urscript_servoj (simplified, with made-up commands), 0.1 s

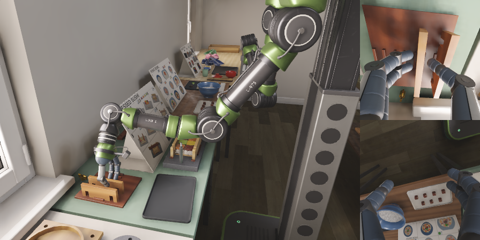R joints 63 1 142 -23 -107 -158, 197 -540 1013, 0 0 -100, 16 99 0, 92, tips 0 -55 145, 12 54 147, -12 54 147. L joints 10 29 71 -39 -91 -104, 633 388 849, 0 0 -100, 1 100 0, 24, tips 0 21 146, 12 -20 147, -12 -20 147. Torso joints 620. Base. Camera 198 1061 1428, 23 -88 -41, -97 -25 0
right: servoj([1.1043, 0.0097, 2.4796, -0.4061, -1.8702, -2.7553])
right: rq_move(69)
right: set_thumb([0.000, -0.055, 0.145])
right: set_index([0.012, 0.054, 0.147])
right: set_middle([-0.012, 0.054, 0.147])
left: servoj([0.1744, 0.5064, 1.2353, -0.6820, -1.5856, -1.8194])
left: rq_move(207)
left: set_thumb([0.000, 0.021, 0.146])
left: set_index([0.012, -0.020, 0.147])
left: set_middle([-0.012, -0.020, 0.147])
set_torso([0.620])
set_base([0.000, 0.000, 0.0000])

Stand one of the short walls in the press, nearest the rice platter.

right: rq_move(68)
left: servoj([0.1744, 0.5059, 1.2363, -0.6820, -1.5859, -1.8197])
left: rq_move(227)
left: set_thumb([0.000, 0.016, 0.146])
left: set_index([0.012, -0.015, 0.147])
left: set_middle([-0.012, -0.015, 0.147])
